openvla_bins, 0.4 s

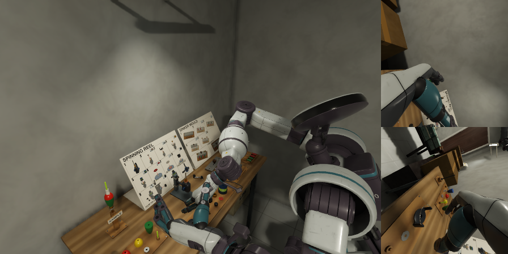R 7 358 922, -45 58 68, -66 30 -69, 52, tips 22 9 153, 22 109 155, 9 54 90. L -22 193 566, -14 -51 85, 96 -28 -1, 119, tips 21 14 152, 30 -130 154, 6 -130 154. Base. Camera 817, -3 -91 -41

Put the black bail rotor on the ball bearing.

133 155 120 145 111 135 127 128 122 128 128 132 128 128 129 131 128 128 128 128 128 128 255 128 128 128 128 128 128 128 128 128 128 128 128
